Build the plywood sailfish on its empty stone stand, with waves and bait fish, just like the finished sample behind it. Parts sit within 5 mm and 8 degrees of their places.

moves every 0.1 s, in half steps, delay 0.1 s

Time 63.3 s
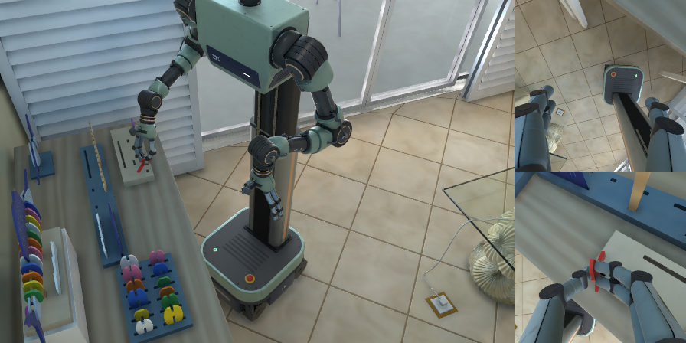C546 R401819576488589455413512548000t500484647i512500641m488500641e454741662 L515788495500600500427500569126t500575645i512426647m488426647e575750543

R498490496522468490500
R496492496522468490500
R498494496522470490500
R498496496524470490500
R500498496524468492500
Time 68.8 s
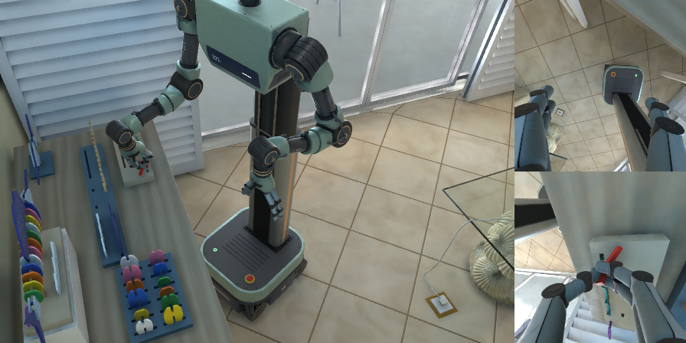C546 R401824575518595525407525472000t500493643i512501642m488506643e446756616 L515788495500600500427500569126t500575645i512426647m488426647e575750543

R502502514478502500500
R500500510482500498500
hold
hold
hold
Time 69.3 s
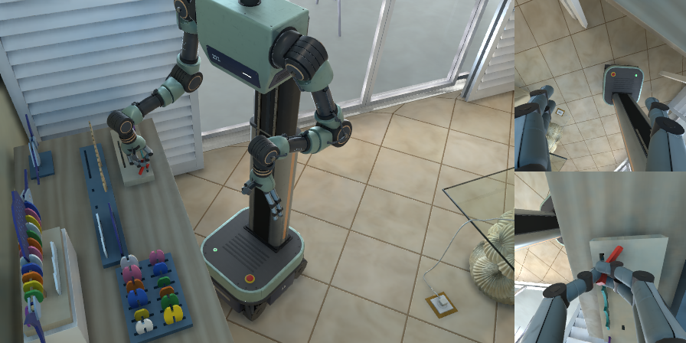C546 R401824577519597514407522470000t500494643i512502642m488506643e445755625 L515788495500600500427500569126t500575645i512426647m488426647e575750543

R504500496510500506500
R506502492518502510500
R508502490520502510500
R506500492518500508500
R504498496512500506500
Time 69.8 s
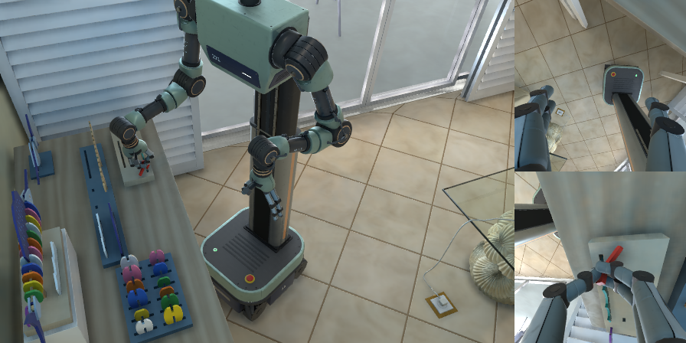C546 R402825575513596526406520473000t500494643i512502642m488506643e449756616 L515788495500600500427500569126t500575645i512426647m488426647e575750543

hold
hold
hold
hold
R502500502
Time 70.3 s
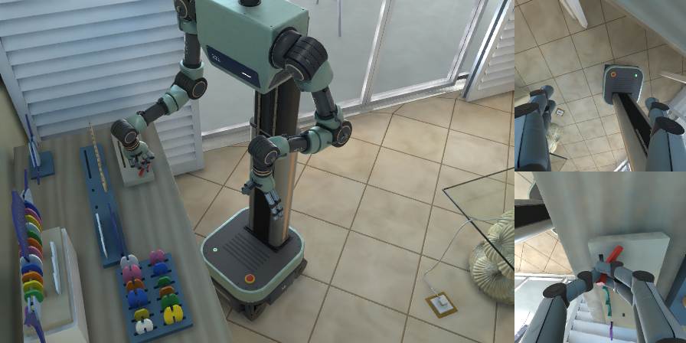C546 R402825575512595528405519474000t500494643i512502642m488506643e450756615 L515788495500600500427500569126t500575645i512426647m488426647e575750543

hold
hold
hold
Rt500489500m500513501
Rt500487499m500512501
Rt500488498m500512500
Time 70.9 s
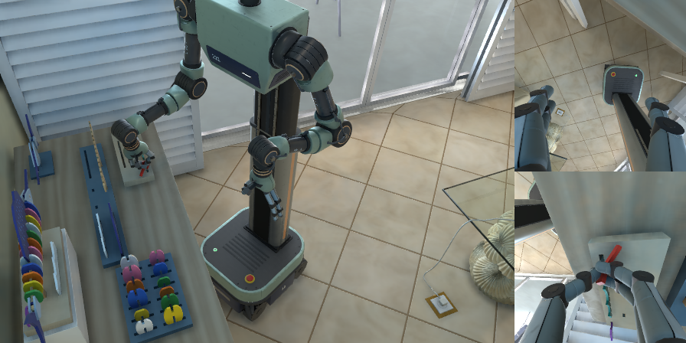C546 R402825575512595528405519474003t500487643i512500641m488514644e450756615 L515788495500600500427500569126t500575645i512426647m488426647e575750543

Rt500494501m500506502
Rt500501502m500499502
Rt500503503m500496502
Rm500496501
hold
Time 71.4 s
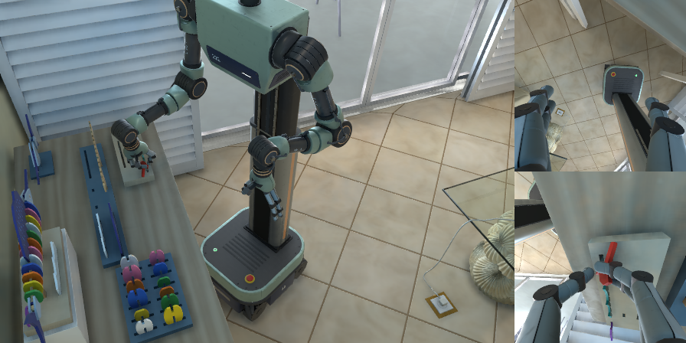C546 R402825575512595528405519474007t500484645i512500641m488516646e450756615 L515788495500600500427500569126t500575645i512426647m488426647e575750543

hold
hold
hold
R502498502498506500500
R500498500494512500500
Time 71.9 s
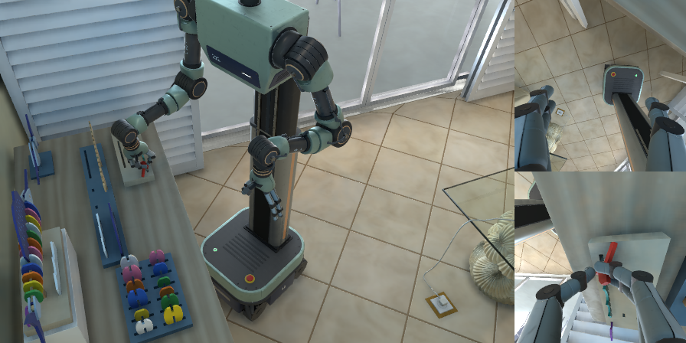C546 R402825575512595528405519475006t500484645i512500641m488515646e450756615 L515788495500600500427500569126t500575645i512426647m488426647e575750543

R498500500490520500500
R498500500488526502500
R498500500486530502500
R498498500486530500500
R498498500486530500500
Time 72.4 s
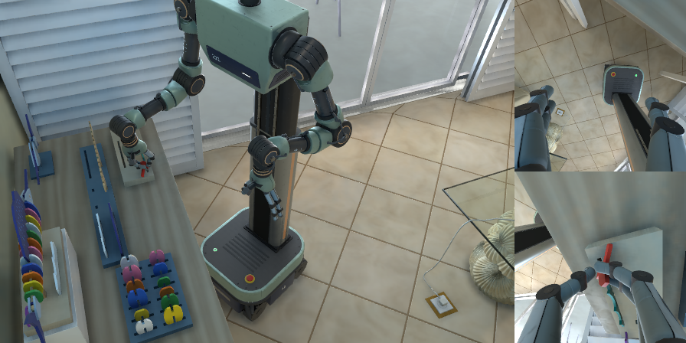C546 R401825574516598515402517495006t500484645i512500641m488515646e447756622 L515788495500600500427500569126t500575645i512426647m488426647e575750543

R498500500486530502500
R498500500486530502500
R500500500486530500500
R498498500484530500500
R498500502484530502500
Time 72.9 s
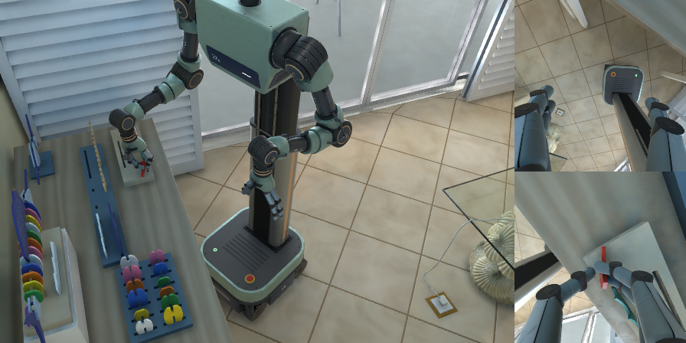C546 R401825573517598498403517519006t500484645i512500641m488515646e445754631 L515788495500600500427500569126t500575645i512426647m488426647e575750543

R496498502486530502500
R498500502488530502500
R500498500488524500500
R500500502492518500500
R500498500496510500500
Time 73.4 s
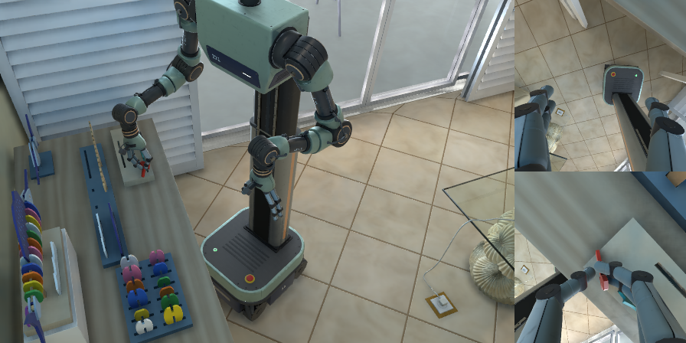C546 R400825573514598484410520539006t500484645i512500641m488515646e445752639 L515788495500600500427500569126t500575645i512426647m488426647e575750543

hold
hold
hold
Ri500508506
Ri500515506
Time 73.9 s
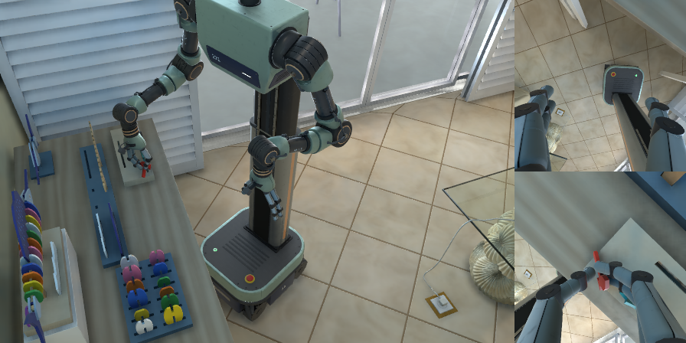C546 R400825573514598483411520540007t500484645i512501642m488515646e445752640 L515788495500600500427500569126t500575645i512426647m488426647e575750543

hold
hold
Ri500503500
hold
hold
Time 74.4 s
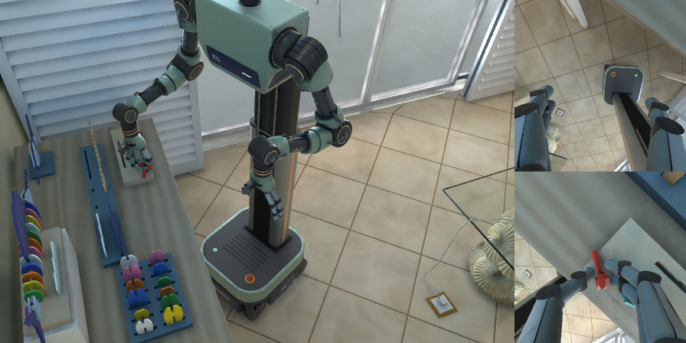C546 R400825573514598483411520540014t500484645i512514647m488515646e445752640 L515788495500600500427500569126t500575645i512426647m488426647e575750543

hold
hold
R502498502490494506500
R504498504480488512500
R506496508474484516500
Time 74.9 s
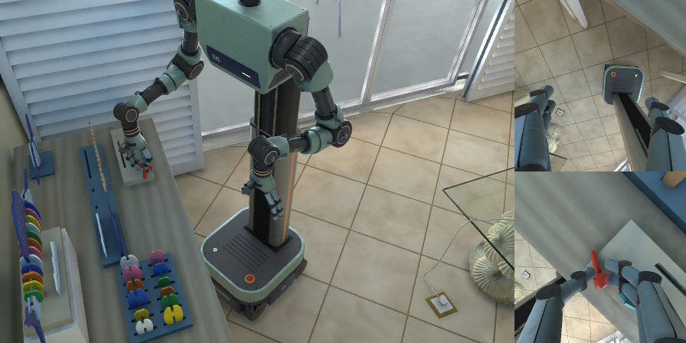C546 R400825573511597478408519535014t500484645i512514646m488515646e446751643 L514788495500600500427500569126t500575645i512426647m488426647e575750543

R506496508468482515500
R504496506466480517500
R504498506466480517500
R506498506466480517500
R506500506466480517500
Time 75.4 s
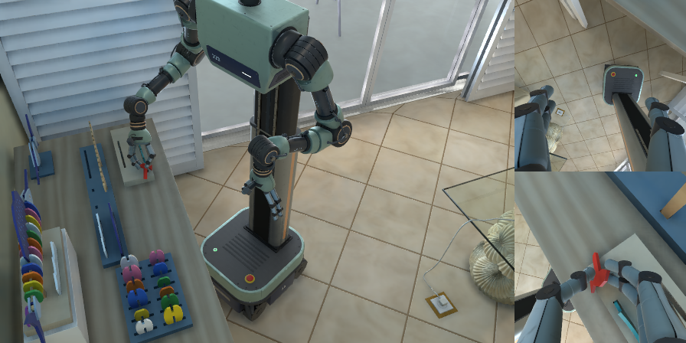C546 R401824574504588452402512514014t500484645i512514646m488515646e447744657 L515788495500600500427500569126t500575645i512426647m488426647e575750543

R504500506470484515500
R502500506474486514500
R502500506478486512500
R502502506478486512500
R502500504482490510500
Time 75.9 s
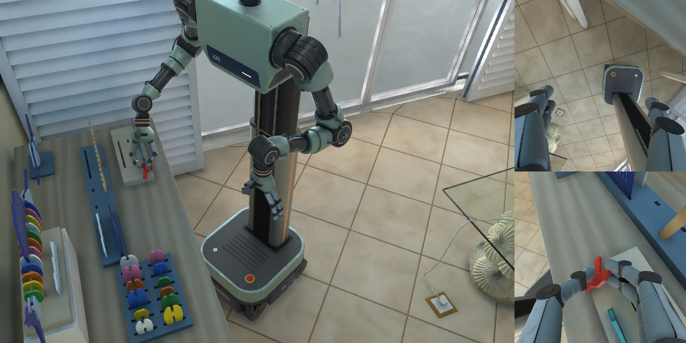C546 R401825575502575434400502499014t500484645i512514646m488515646e448740663 L515788495500600500427500569126t500575645i512426647m488426647e575750543

R502500502486494508500
R502498500492496506500
hold
R502498500
hold
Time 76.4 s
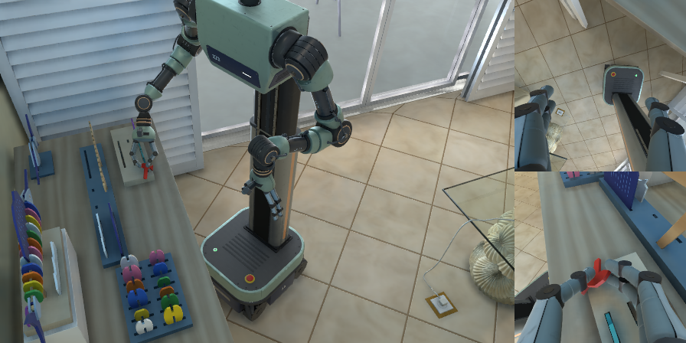C546 R401824575501570429400497496014t500484645i512514646m488515646e448740664 L515788495500600500427500569126t500575645i512426647m488426647e575750543

hold
hold
hold
R502498498
hold
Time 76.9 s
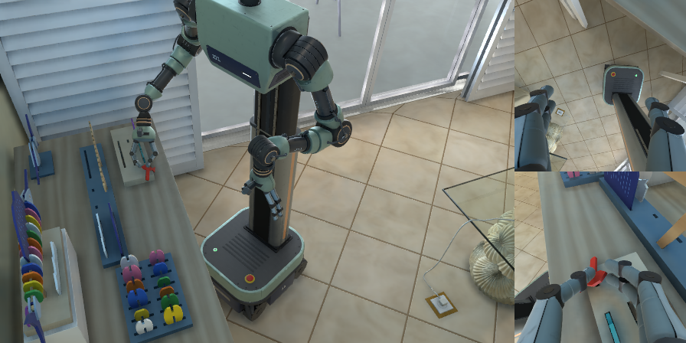C546 R401824575501570429400497496014t500484645i512514646m488515646e448740664 L515788495500600500427500569126t500575645i512426647m488426647e575750543

hold
hold
R506500498512498500500
R510502494526498500500
R512502492536498501500
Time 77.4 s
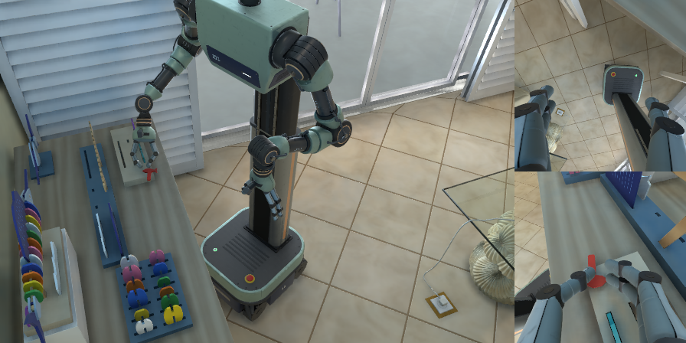C546 R402825575502576435400498495014t500484645i512514646m488515646e449741663 L515788495500600500427500569126t500575645i512426647m488426647e575750543

R514502492540498501500
R514502492542498503500
R514504492542498503500
R514504492542498503500
R514504494542496503500
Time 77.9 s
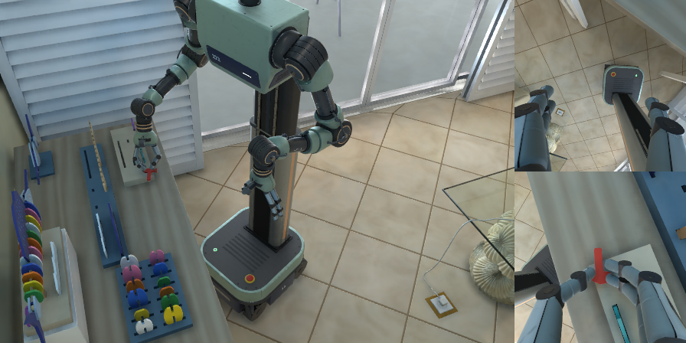C546 R406827573501594465400499493014t500484645i512514646m488515646e455748651 L515788495500600500427500569126t500575645i512426647m488426647e575750543

R514504492544496503500
R514504492542498503500
R514506494534498501500
R510510496526498500500
R506514498
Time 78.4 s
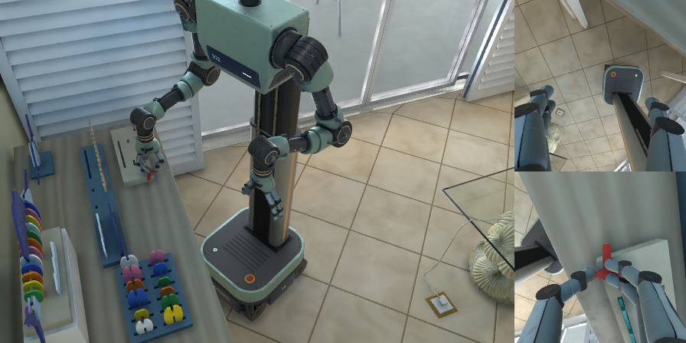C546 R409828572501600496400500490014t500484645i512514646m488515646e462755632 L515788495500600500427500569126t500575645i512426647m488426647e575750543

R502516500
R502512504502500500500
Rm500500501
R502504504500500500500i500502501m500500502
Ri500503502m500500503
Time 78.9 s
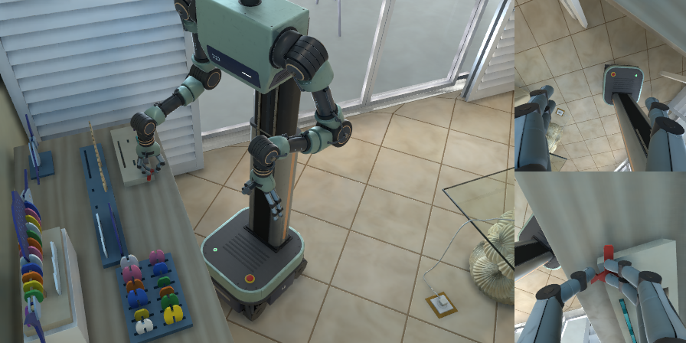C546 R409830572500600499400500490013t500484645i512514646m488514646e462755629 L515788495500600500427500569126t500575645i512426647m488426647e575750543

Rm500501503
R502506504500502498500i500503502m500502503
R502506502500516498500m500504502
R502506502500530498500i500501500m500505501
R502506502500538498500
